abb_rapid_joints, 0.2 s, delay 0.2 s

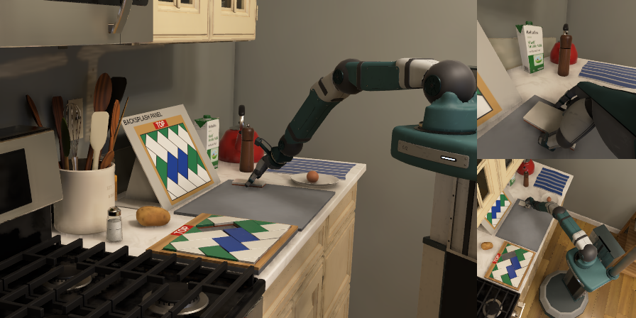R joints 89 85 52 -8 53, 111 -784 23, 49 -38 -79, -62 -79 0, 41, tips 15 9 124, 15 85 125, 6 44 74. Torso joints 852. Base. Camera 1226 1063 540, -49 -85 -20, -87 49 3
MoveAbsJ [88.9,85.2,52.2,-8.4,52.5], vmax, fine, tool0;
g_MoveTo 40.5;
Set_thumb [15.4,8.7,124.1];
Set_index [15.2,84.6,125.2];
Set_middle [6.5,43.9,73.9];
Set_torso [852.1];
Set_base [0.0,0.0,0.0];

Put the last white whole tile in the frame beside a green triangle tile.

MoveAbsJ [88.9,85.5,52.0,-8.5,52.5], vmax, fine, tool0;
g_MoveTo 33.6;
Set_thumb [14.7,13.8,124.1];
Set_index [15.3,79.7,125.1];
Set_middle [6.5,43.2,73.5];
